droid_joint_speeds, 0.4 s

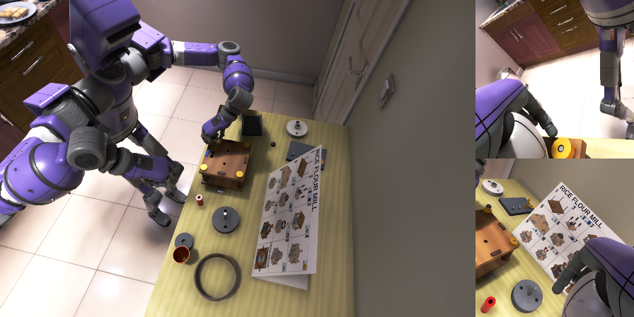R joints 137 69 -79 114 102 -77 12, 458 -215 1163, 0 0 -100, 80 61 0, 28, tips 15 17 124, 15 76 125, 6 44 74, -10 40 66. L joints 104 45 -75 103 117 -85 -70, 410 98 974, -1 0 -100, 60 80 0, 26, tips 16 -18 124, 15 -74 125, 6 -43 71, -10 -41 63. Torso joints 421. Base. Camera 798 -405 1786, -27 48 -83, 87 50 1

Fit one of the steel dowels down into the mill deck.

[0.00, 0.00, 0.00, 0.00, 0.00, 0.00, 0.00, 0.71, 0.000, 0.000, 0.000, 0.000, 0.000, 0.000, 0.000, 0.000, 0.000, 0.000, 0.000, 0.000, -0.01, 0.03, 0.01, 0.03, 0.00, 0.00, 0.01, 0.74, 0.000, 0.000, 0.000, 0.000, 0.000, 0.000, 0.000, 0.001, 0.002, 0.001, 0.001, 0.003, 0.000, 0.000, 0.000, 0.000]
